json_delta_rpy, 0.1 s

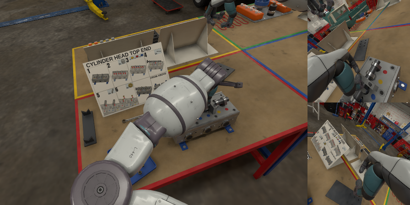R 797 -257 363, -1 0 -100, 98 20 -1, 13, tips 24 35 134, 26 82 135, 9 55 92. L 644 -57 152, 0 0 -100, -67 74 0, 0, tips 26 -44 133, 27 -71 136, 9 -56 79. Base. Camera 304 429 752, 58 -35 -73, -59 -80 -9

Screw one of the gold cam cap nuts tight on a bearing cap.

{"left": {"rotation": {"roll": 0.0, "pitch": 0.0, "yaw": -0.3}}}
